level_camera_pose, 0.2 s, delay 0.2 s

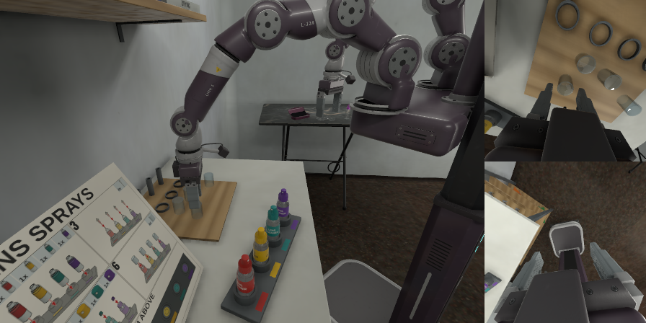R 336 266 975, 0 100 0, 80 0 60, 94. L -143 394 576, -1 100 0, -8 0 100, 48. Base. Camera 1284, -1 44 90, 100 3 0
R584566494500600500580500560094 L464598394499600500492500600048 B500500500

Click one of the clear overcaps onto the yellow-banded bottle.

L464606394499600500492500600048
